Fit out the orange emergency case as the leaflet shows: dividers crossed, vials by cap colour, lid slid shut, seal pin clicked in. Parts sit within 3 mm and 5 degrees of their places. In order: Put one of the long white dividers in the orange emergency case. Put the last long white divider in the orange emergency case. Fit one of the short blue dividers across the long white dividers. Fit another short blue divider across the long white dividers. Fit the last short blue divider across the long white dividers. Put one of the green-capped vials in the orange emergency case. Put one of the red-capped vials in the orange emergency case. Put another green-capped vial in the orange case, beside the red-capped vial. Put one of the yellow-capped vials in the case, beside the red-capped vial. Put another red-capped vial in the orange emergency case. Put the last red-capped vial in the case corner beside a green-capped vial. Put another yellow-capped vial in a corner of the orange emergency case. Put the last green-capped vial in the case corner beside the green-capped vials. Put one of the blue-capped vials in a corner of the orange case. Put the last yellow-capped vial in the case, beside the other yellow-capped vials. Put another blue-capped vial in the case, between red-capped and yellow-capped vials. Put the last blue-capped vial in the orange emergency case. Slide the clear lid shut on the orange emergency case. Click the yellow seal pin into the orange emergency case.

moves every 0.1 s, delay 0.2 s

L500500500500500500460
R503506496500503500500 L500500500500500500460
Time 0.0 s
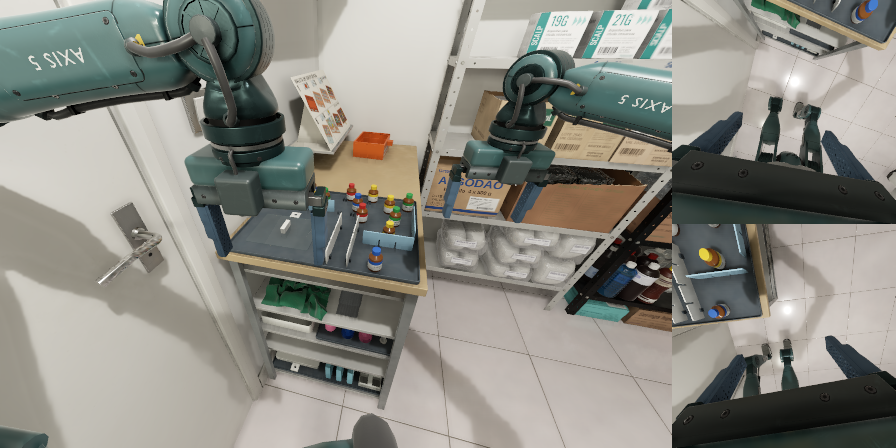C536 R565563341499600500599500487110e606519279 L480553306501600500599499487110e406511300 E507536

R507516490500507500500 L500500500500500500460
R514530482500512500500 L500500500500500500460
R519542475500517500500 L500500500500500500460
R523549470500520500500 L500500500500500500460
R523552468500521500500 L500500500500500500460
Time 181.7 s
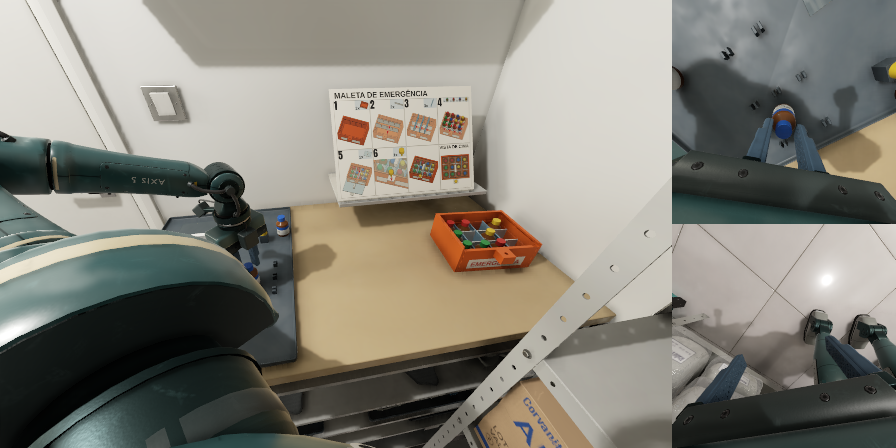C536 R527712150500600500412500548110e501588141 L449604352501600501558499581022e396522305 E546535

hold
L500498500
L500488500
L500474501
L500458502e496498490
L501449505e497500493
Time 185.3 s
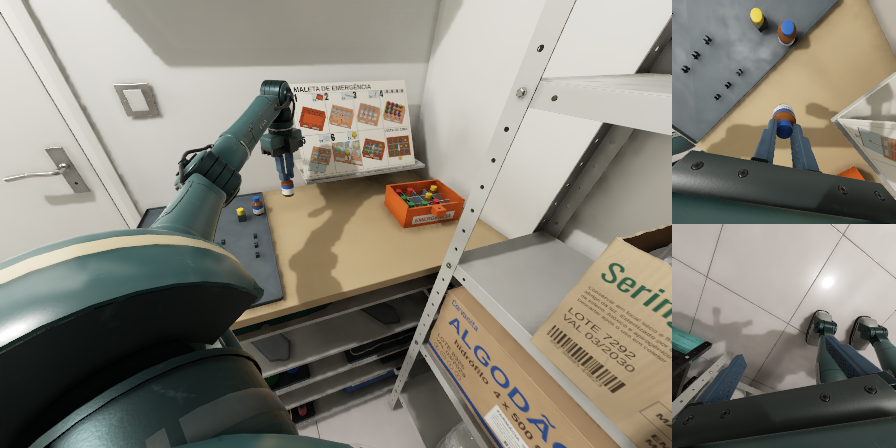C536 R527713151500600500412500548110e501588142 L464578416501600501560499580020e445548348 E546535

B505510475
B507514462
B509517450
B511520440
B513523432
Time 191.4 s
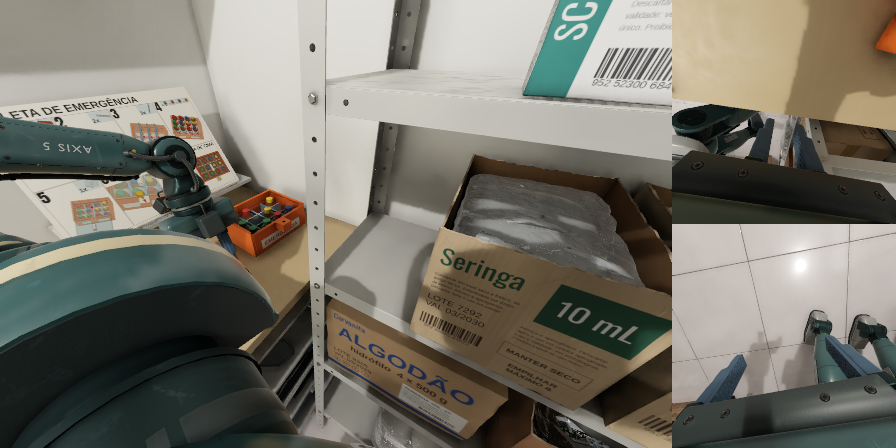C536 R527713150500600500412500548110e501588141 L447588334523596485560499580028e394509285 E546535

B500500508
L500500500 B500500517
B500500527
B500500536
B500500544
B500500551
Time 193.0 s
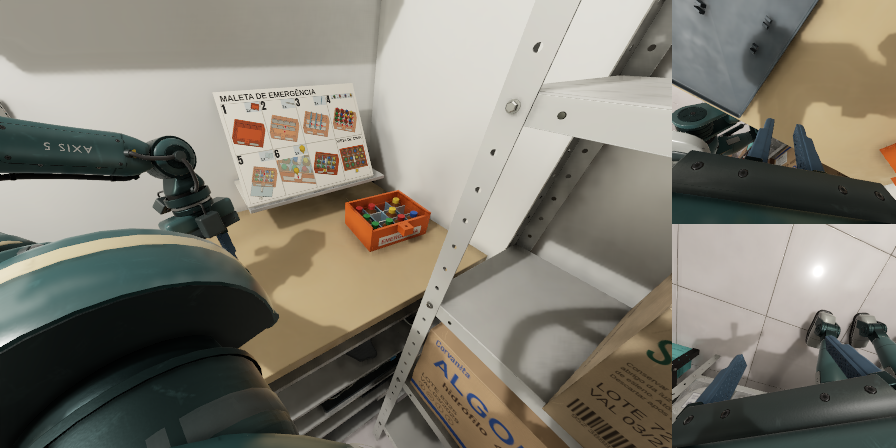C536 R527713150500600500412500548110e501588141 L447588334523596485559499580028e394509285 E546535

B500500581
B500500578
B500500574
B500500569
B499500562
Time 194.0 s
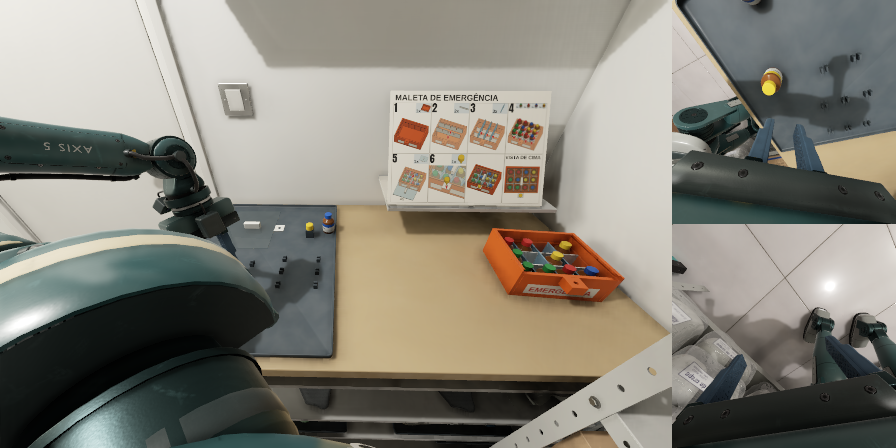C536 R527713150500600500412500548110e502588142 L447588334523596485560498580028e394509284 E546535

B500500514
hold
hold
hold
hold
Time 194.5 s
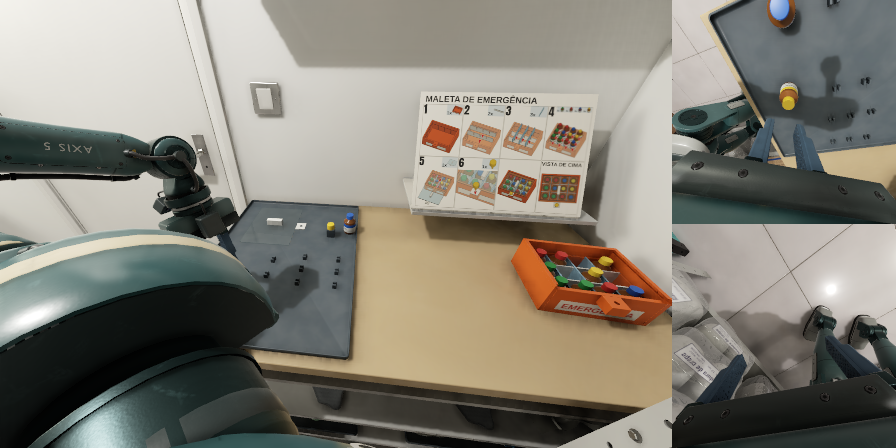C536 R527713150500600500412500548110e501588141 L447588334523596485560499580028e394509285 E546535

L501511501500500500508
L502523501
L502529501
L502529501
L501525501
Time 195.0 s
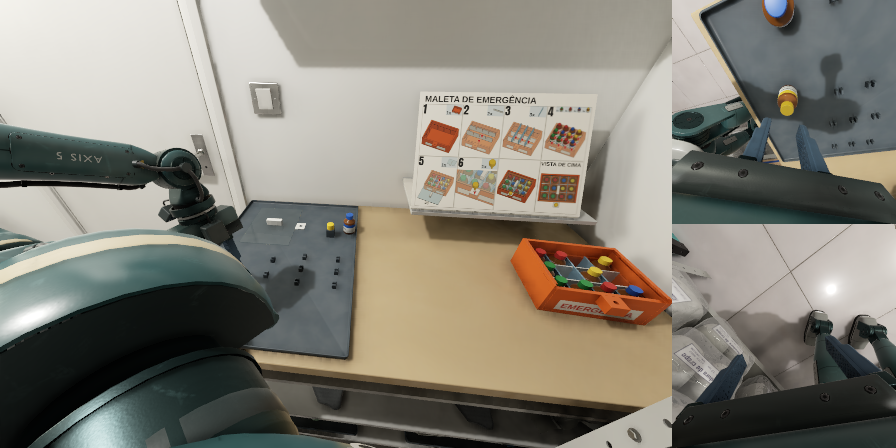C536 R527713150500600500412500548110e501588141 L448597335523596484560499580036e394511289 E546535

L500520501
L500512500
hold
hold
hold
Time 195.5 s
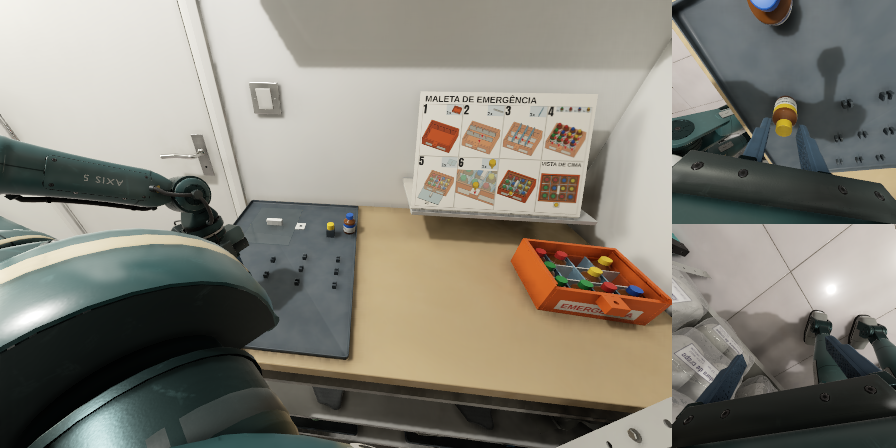C536 R527713150500600500412500548110e501588141 L448604335523596485559499580036e395513294 E546535

L500500500500500500464
hold
hold
hold
hold
hold
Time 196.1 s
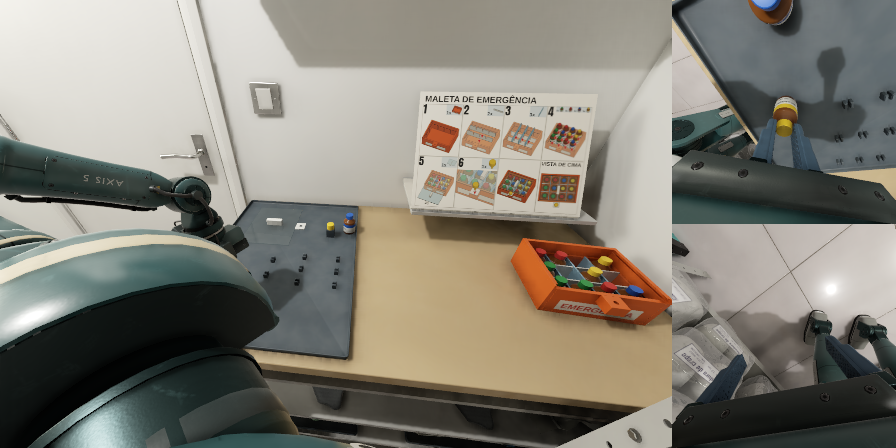C536 R527713150500600500412500548110e501588141 L448604335523596485559499580020e395513293 E546535

L500497500
L500486500
L500471500
L500455500
L500446500
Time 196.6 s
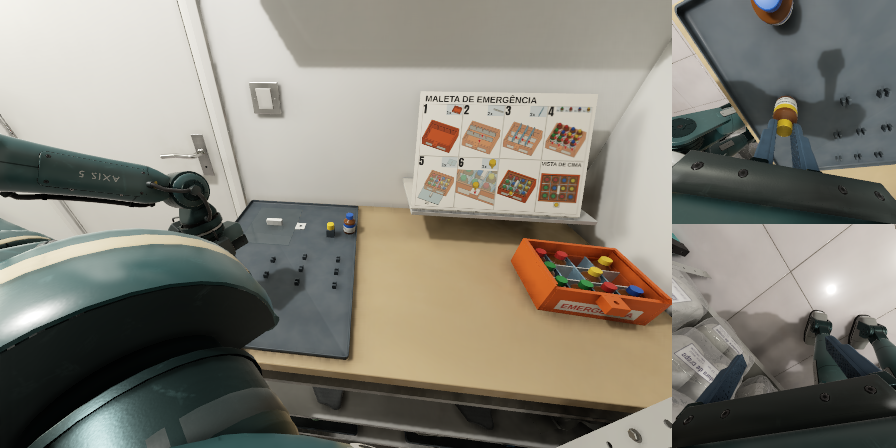C536 R527713150500600500412500548110e501588141 L448598335523596485559499580020e395511290 E546535

L500452500
L500465500
L500482500
L500494500
hold
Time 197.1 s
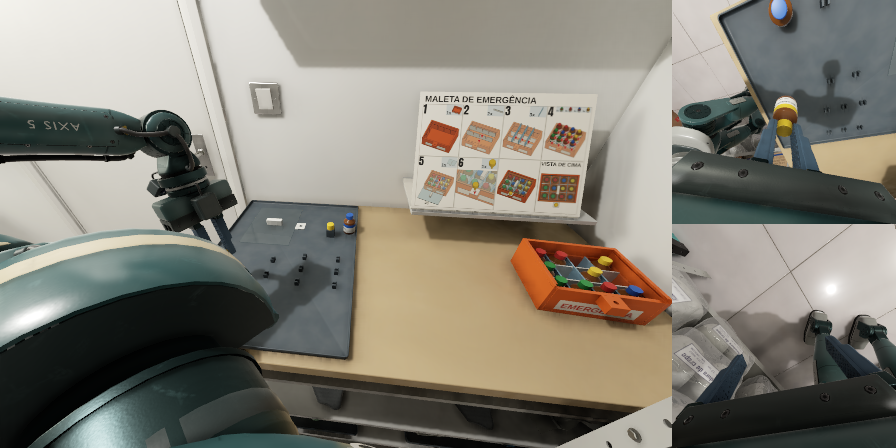C536 R527713150500600500412500548110e501588141 L448577335523596485560499580020e395507282 E546535

hold
B500500498
B500500491
B500500481
B500500471
B500500462
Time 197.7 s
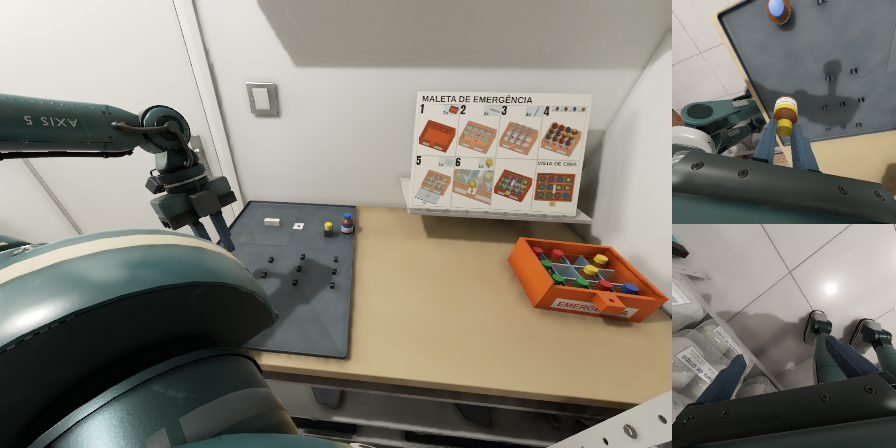C536 R527713150500600500412500548110e501588141 L448577335523596485560499580020e395507282 E546535

B500500453
B500500444
B500500437
B500500430
B500500425
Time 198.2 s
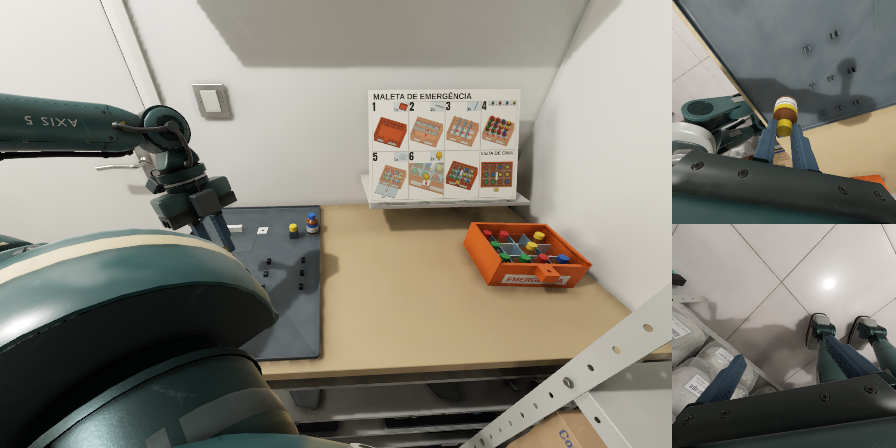C536 R527713150500600500412500548110e501588141 L448577335523596485560499580020e395507283 E546535

B500500421
B500500419
B500500417
B500500417
B500500417
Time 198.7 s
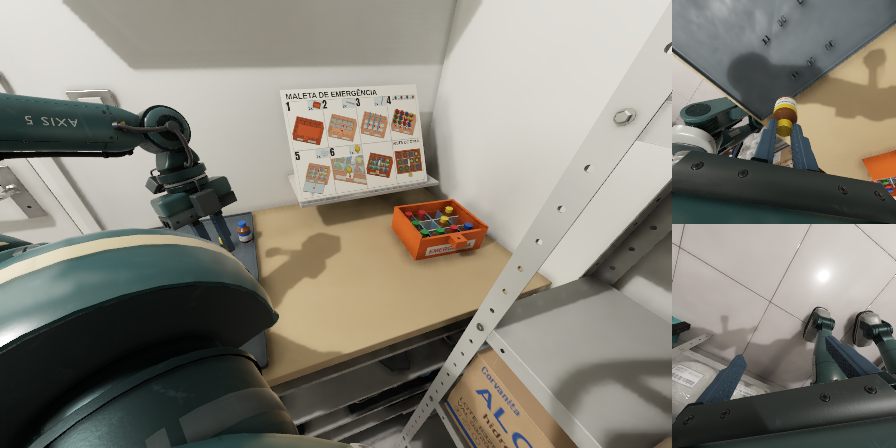C536 R527713150500600500412500548110e501588141 L448577335523596484560499580020e395507283 E546535

B500500419
B500500423
B500500428
B500500434
B500500440
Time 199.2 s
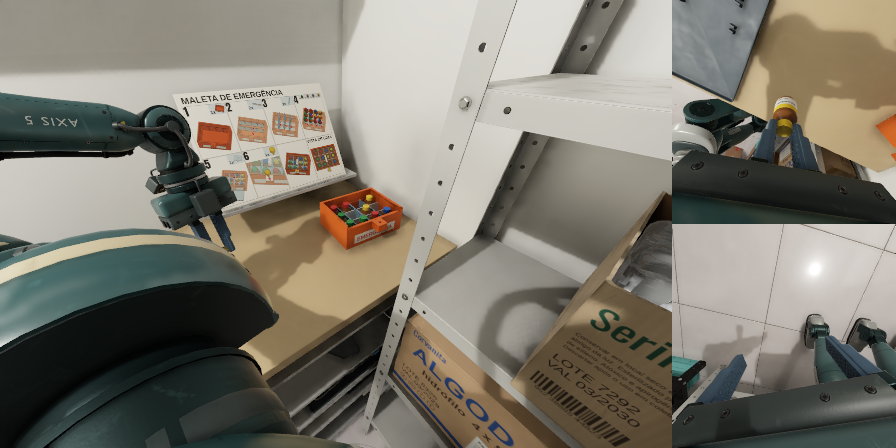C536 R527713150500600500412500548110e501588141 L448577335523596484560499580020e395507283 E546535

B500500448
B500500456
B500500465
B500500475
B500500485
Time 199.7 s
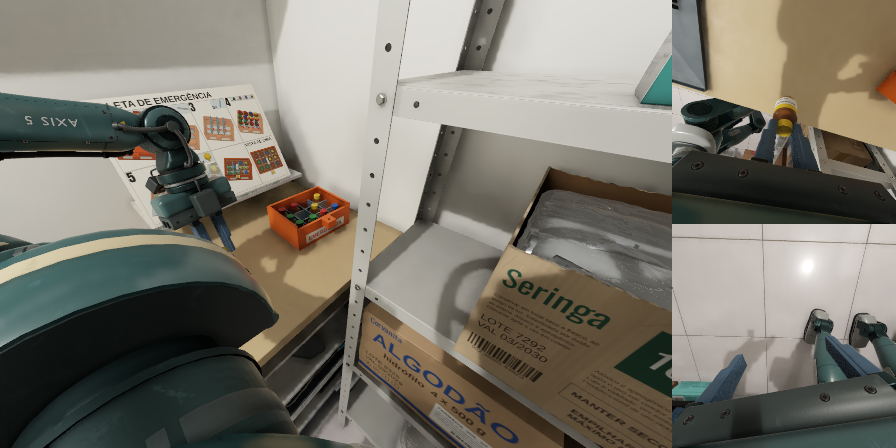C536 R527713150500600500412500548110e501588141 L448577335523596485560499580020e395507282 E546535

hold
hold
hold
hold
L504500510500495500500
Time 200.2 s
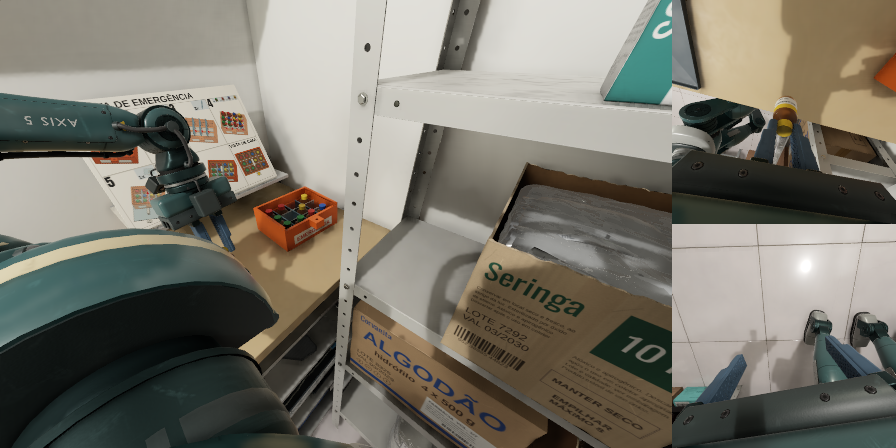C536 R527713150500600500412500548110e501588141 L448577335523596485560499580020e395507282 E546535

L509500523500490500500
L514500538500484500500
L518500548500479500500
L520500555500475500500
L522501558500474500500
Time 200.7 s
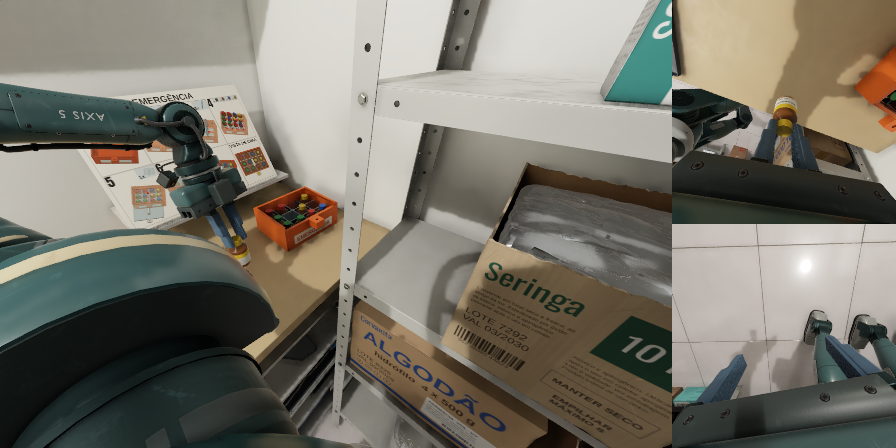C536 R527713150500600500412500548110e501588141 L455577352526596490537499593020e398508295 E546535

L522501560501473500500
L522500560501473500500
L522500560501473500500
L521500559501474500500e523521541
L518500551501477500500
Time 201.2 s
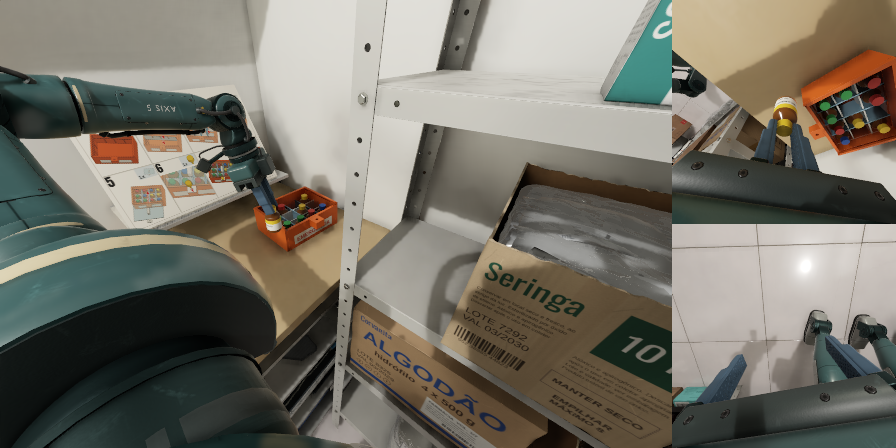C536 R527713150500600500412500548110e501588141 L465577379528596502495500600020e407515318 E546535

L514500541501482500500
L511499535501484500500
L511499536501483500500
L512499539501482500500e539476519
L514499541501482500500e549471519
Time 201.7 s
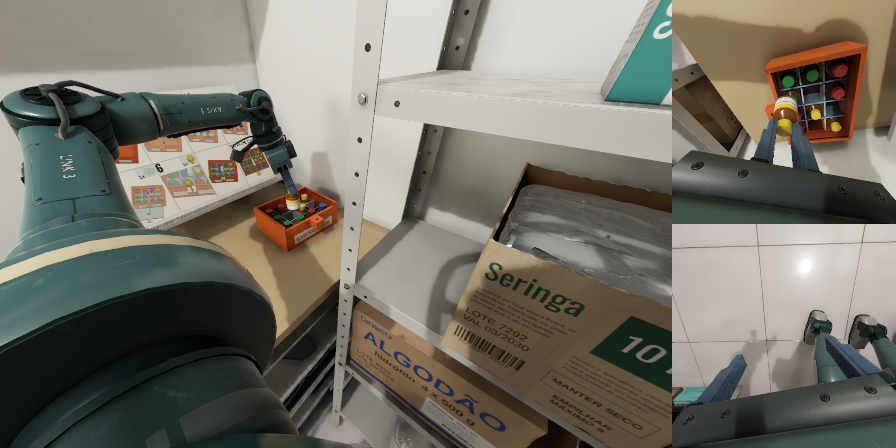C536 R527713150500600500412500548110e501588141 L473577401526596511460501592020e419520332 E546535

L516499545501481500500e555482521
L517503548501480500500
L516509541501483500500
L511515526501489500500
L506513512501494500500
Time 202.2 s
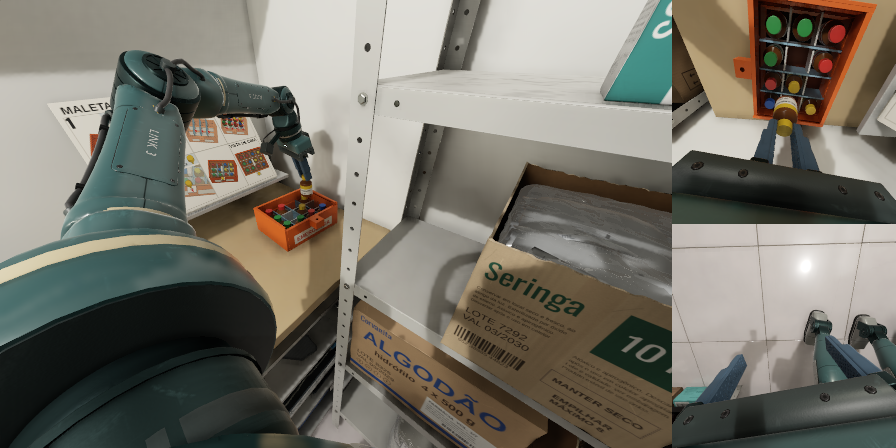C536 R527713150500600500412500548110e501588141 L480579423522596518432501574020e445516342 E546535

hold
L501501501
hold
L500500500
L501505500
L502515501501501501500
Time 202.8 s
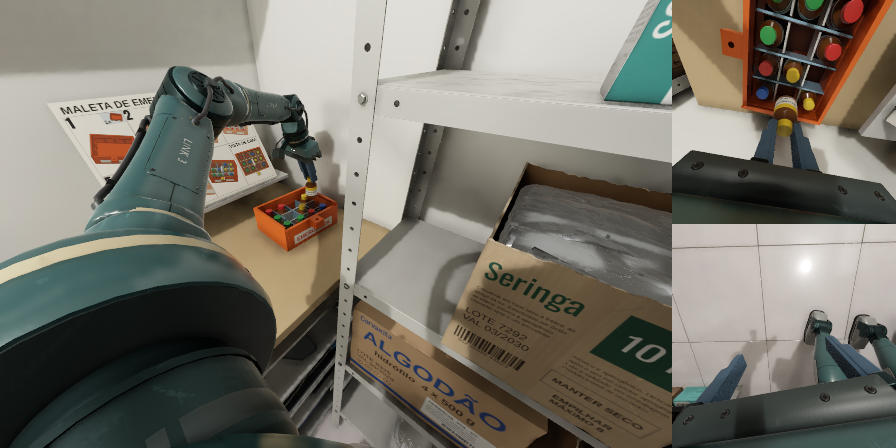C536 R527713150500600500412500548110e501588141 L482583427521596520429500570020e449518344 E546535

L502525501
L501531501
L500531500
L500528500
L500524500
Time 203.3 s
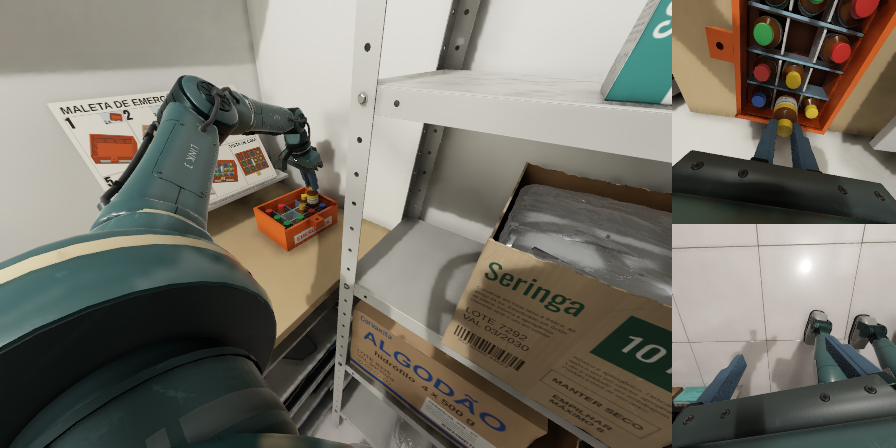C536 R527713150500600500412500548110e501588141 L483595427520596521429499571020e451523346 E546535

L500519500
L500512500
L500505500
hold
hold
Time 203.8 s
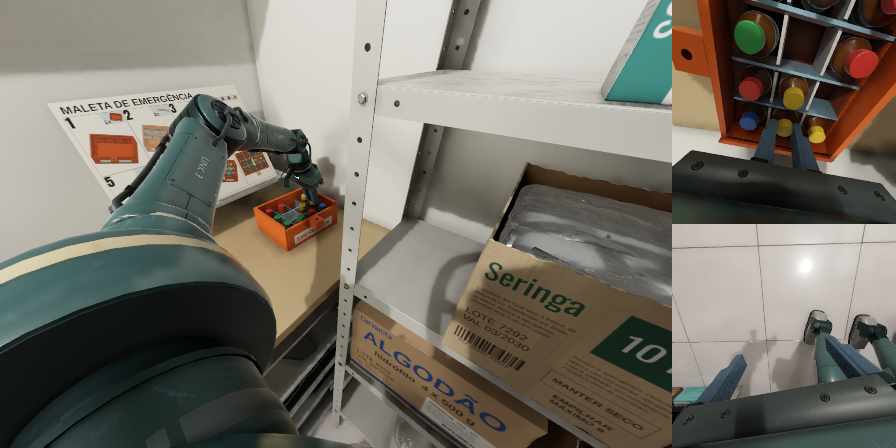C536 R527713150500600500412500548110e501588141 L483603427520596521429499571020e451527347 E546535

L500502500500500500510
L500502500500500500507
hold
hold
L500496500
L499484499
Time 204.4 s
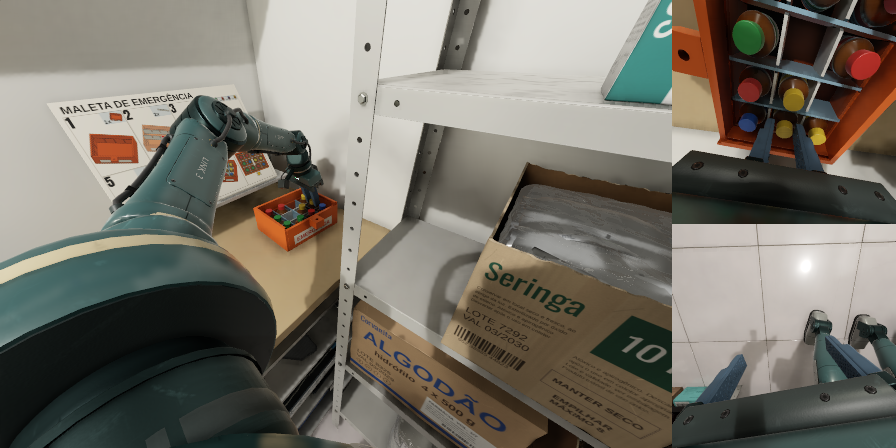C536 R527713150500600500412500548110e501588141 L483604427520596521429499571027e451527347 E546535

L497471495
L487462484
L477463474500501500500e456473479
L470476467499502500500e448482475
L470491464499502500500e451489474
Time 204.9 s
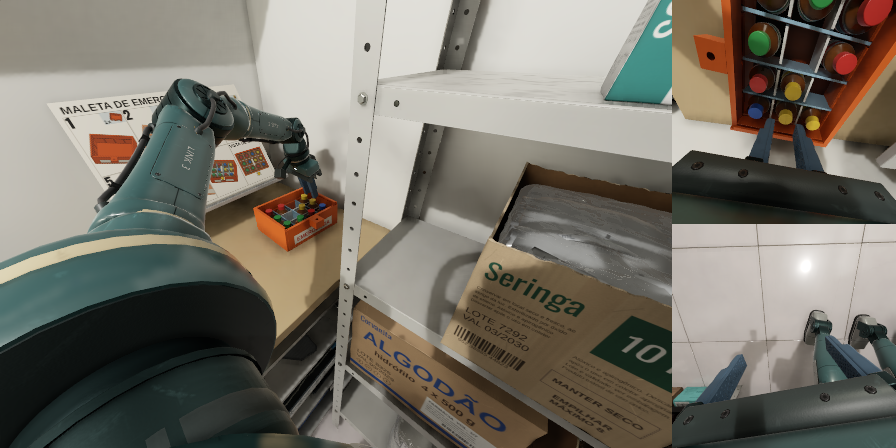C536 R527713150500600500412500548110e500588141 L479591423520596522429499571027e440517342 E546535

L470499463499502500500e461485472
L467501461e470478470
L463500460499502501500e472477467
L459500458e472479463
L454501456500502500500e473480459
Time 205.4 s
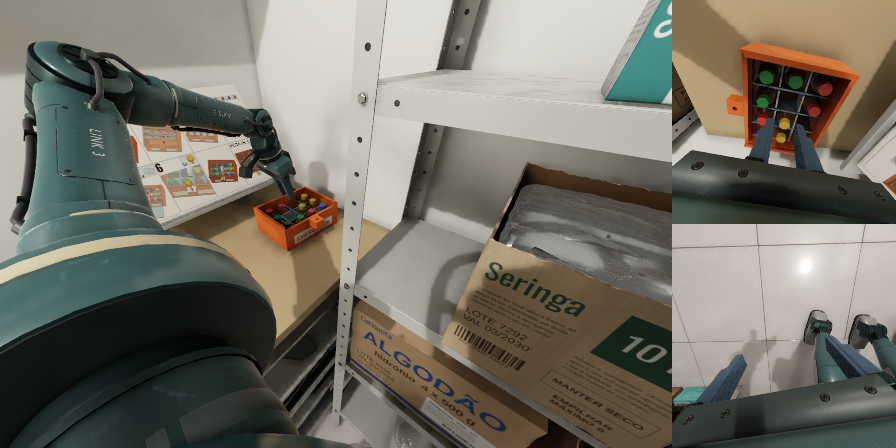C536 R527713150500600500412500548110e501588141 L462587404521596521431499573027e420508327 E546535

L449500454499502500500
L447500455499502501500
L446500458499502501500
L445500460
L444500461499502500500
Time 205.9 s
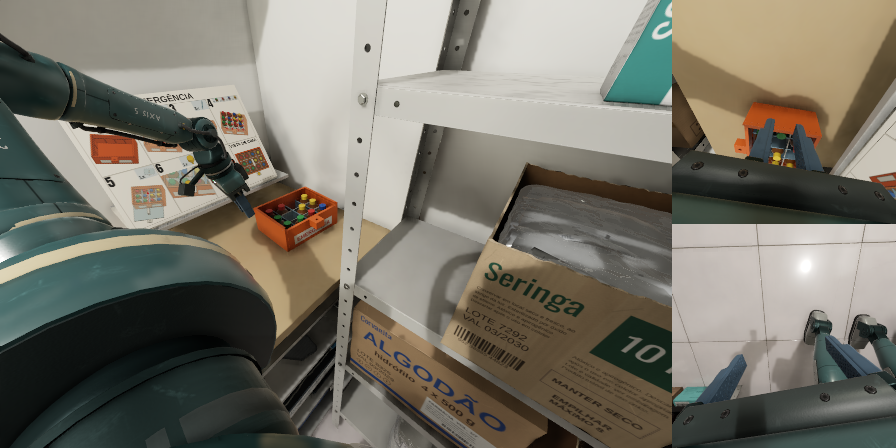C536 R527713150500600500412500548110e501588141 L438587382521596520434499575027e407500304 E546535

L444500461500502500500
L444500461500502501500
L444499461499502501500
L444499462499502501500
L445500463499502500500e494505470
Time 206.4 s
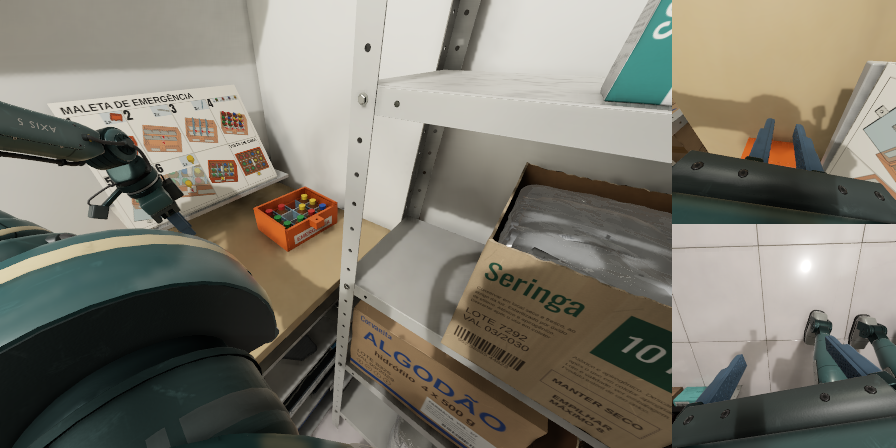C536 R527713150500600500412500548110e501588141 L408587362522596520437498577027e398501282 E546535

L455501468e509486492
L467500477500501500500e519474511
L475499484e517478514
L477499485500501501500e508490508
L476500484e502497502
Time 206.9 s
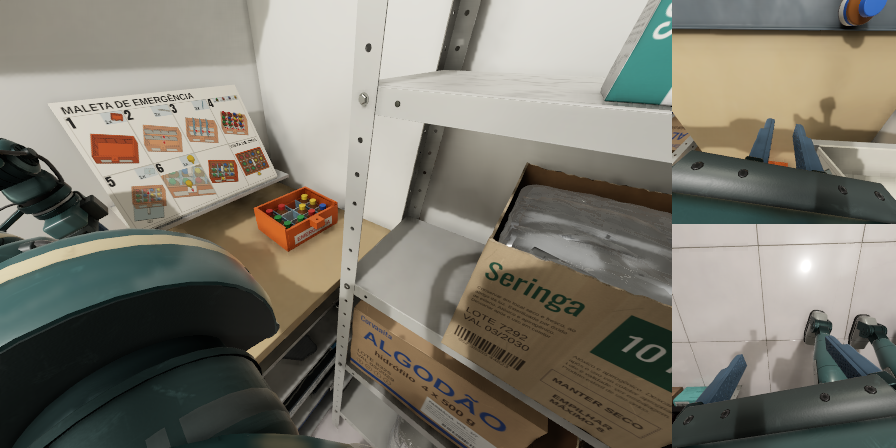C536 R527713150500600500412500548110e500588141 L385587346522596519439499579027e402495278 E546535

L466500479500501500500e497504498
L453500472500502500500e490513493
L444500477500502500500
L443501488500503500500
L457505503
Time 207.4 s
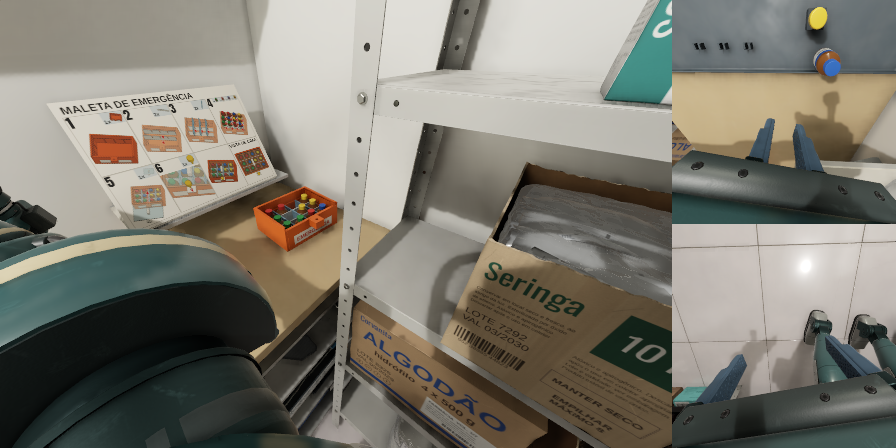C536 R527713150500600500412500548110e501588141 L366587335522596519441498580027e398500277 E546535

L474508514499501501500
L488507514499501501500
hold
hold
hold
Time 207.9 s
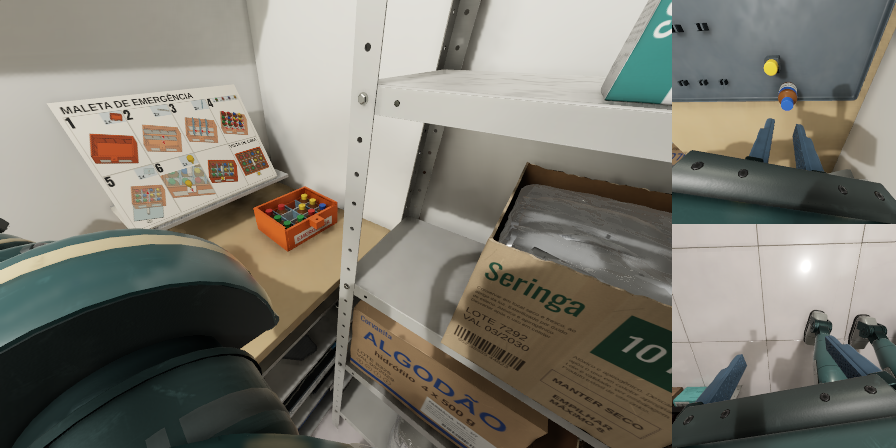C536 R527713150500600500412500548110e501588141 L350589337523596517443498582027e393511284 E546535

L501510501500500500509
L501520501
L500526500
L500525500
L500523500
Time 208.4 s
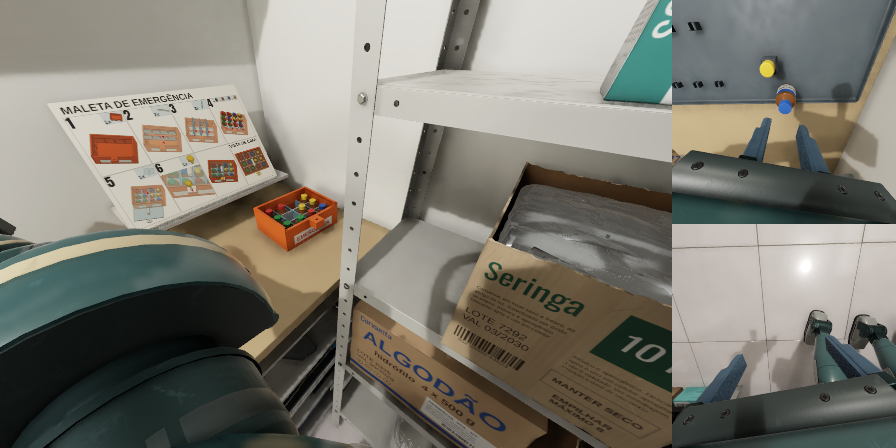C536 R527713150500600500412500548110e501588141 L350596337523596517443499582036e392514284 E546535

L500518500
L500510500
hold
hold
L500500500
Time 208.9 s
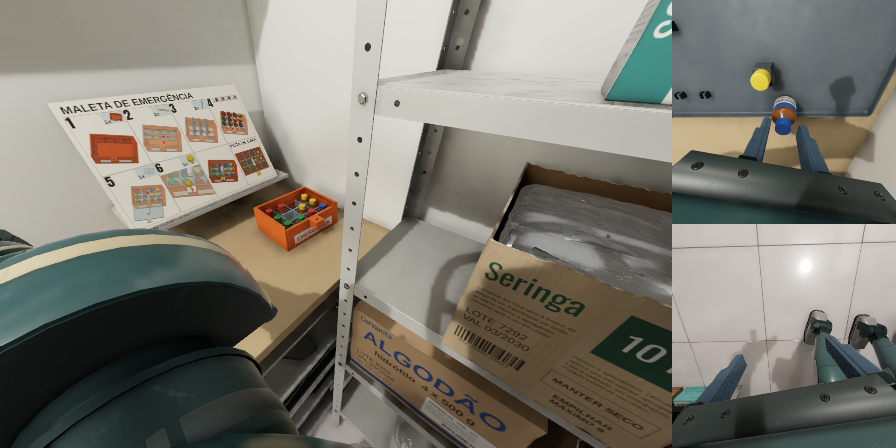C536 R527713150500600500412500548110e501588141 L350604337523596517443498582036e390519285 E546535

L500500500500499500464
hold
hold
hold
hold
hold
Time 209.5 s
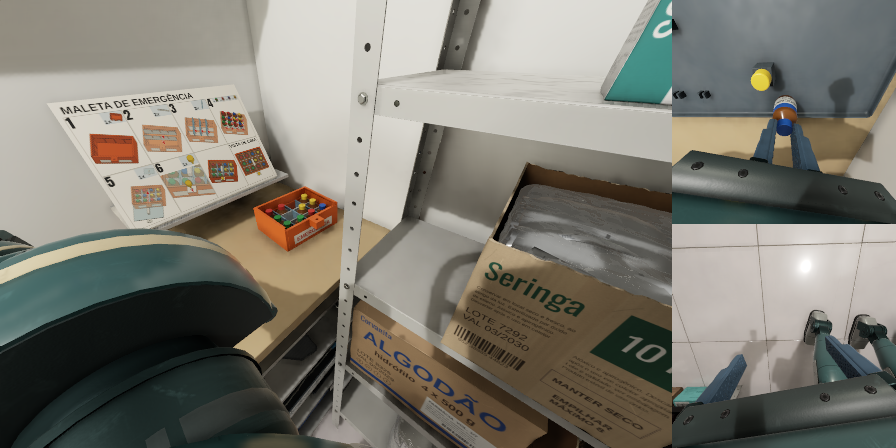C536 R527713150500600500412500548110e501588141 L350604337522596518443498582020e390518285 E546535

hold
Le497505493
Le494512484
Le493516481
L500500500500501500500e494518482
L500500501e495520483
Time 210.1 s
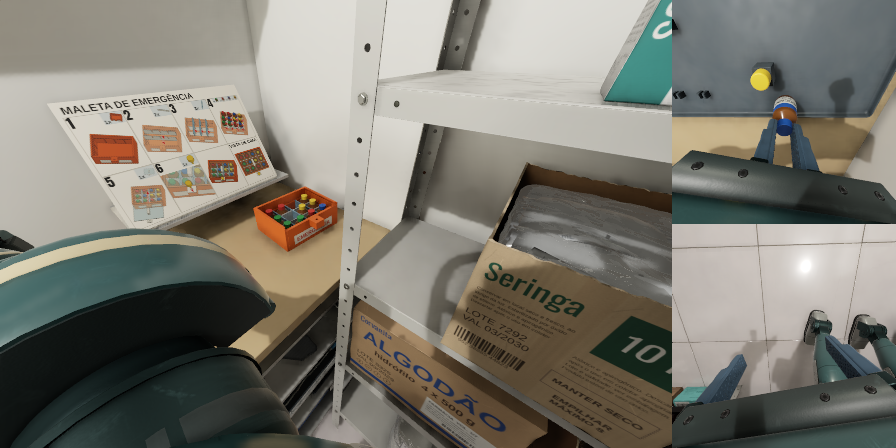C536 R527713150500600500412500548110e501588141 L350604337522596518442499582020e389523280 E546535

Le495522485
Le496525485
Le497525487
L500499501e498526490
L500489501e500512493
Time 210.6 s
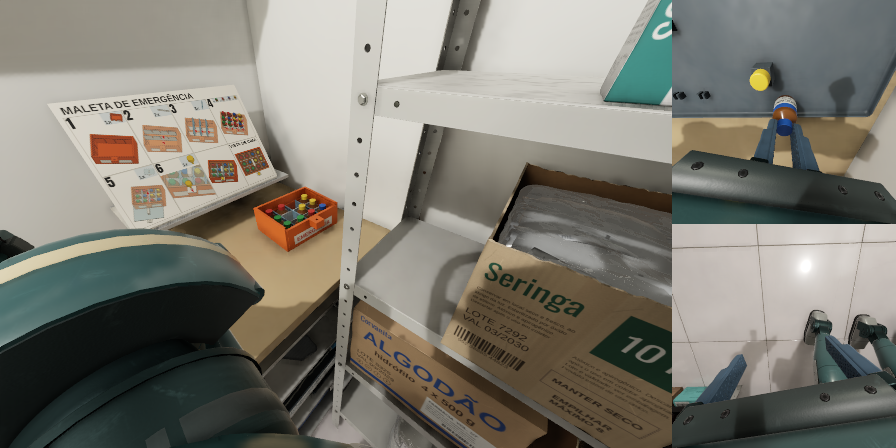C536 R527713150500600500412500548110e501588141 L350604337523596517443499582020e386535272 E546535

L500476500e502495494
L501460499500500501500
L502448498500499500500
L505457496500497500500
L510475494500496499500e501502484
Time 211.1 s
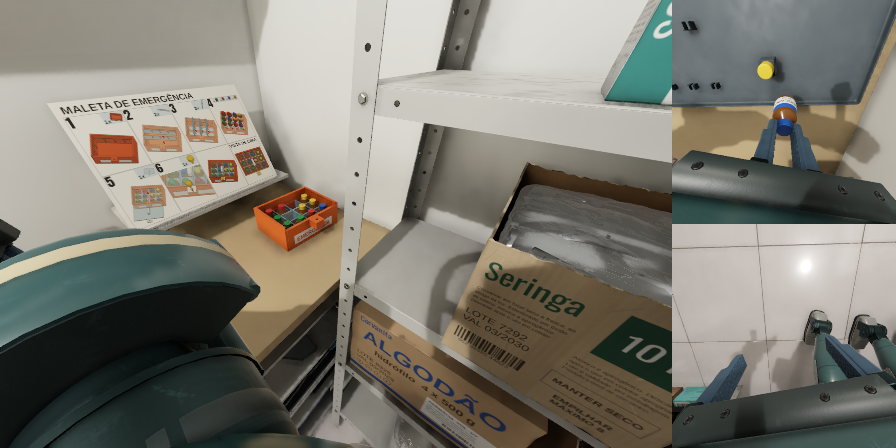C536 R527713150500600500412500548110e501588141 L350588337522596517443498582020e386531270 E546535

L512487493500495499500e498532480
Re500500500 L512490494501494500500e497561489
L510489492500493501500e500565498
L511490493500491500500e503549502
L526494504500487500500e504536503
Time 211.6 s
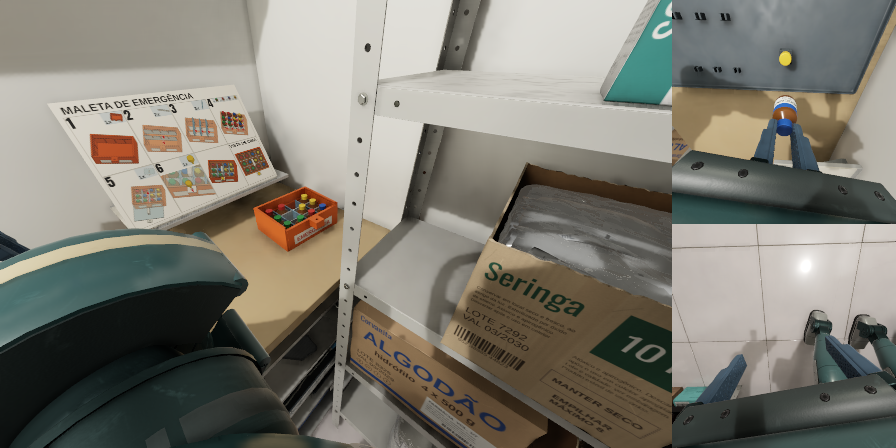C536 R527713150500600500412500548110e501588141 L356579333520596520435498576020e386549263 E546535

L544498519500481500500e505532505
L553499531500479500500e504524510
L553500536500480499500e500504511
L551501538500481499500e498495514
L550501539500482499500e498495522
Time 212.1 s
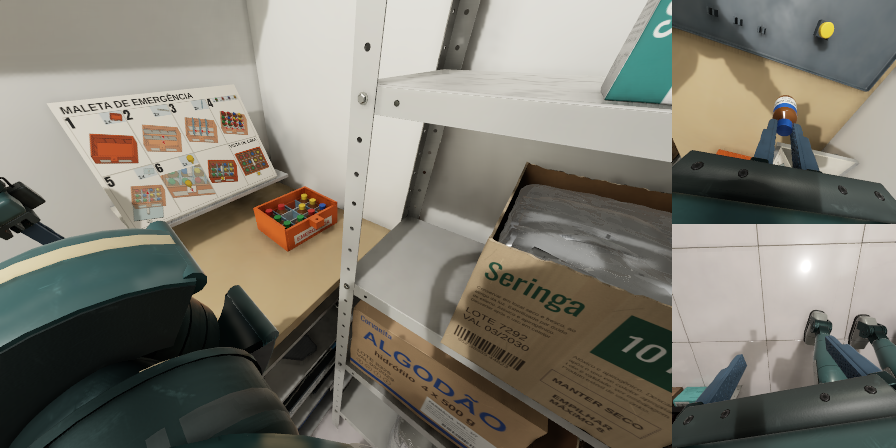C536 R527713150500600500412500548110e501588141 L379578345512596526413498549020e388562266 E546535

L550501540501482499500e499497530
L550500540501481499500e500495536
L550500539500481500500e499484535
L549500538500482500500e500476537
L549501538500482499500e505479544
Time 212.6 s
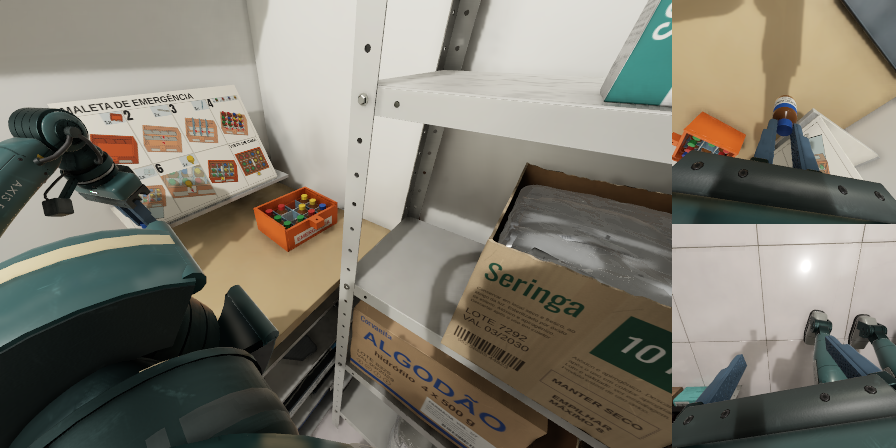C536 R527713150500600500412500548110e501588141 L403578363504596528402498520020e387558281 E546535

L549500539501481499500e511486550
L548500540501481500500e517487554
L547500540501481500500e521486553
L546500541501480500500e527485554
L544500543501480500500
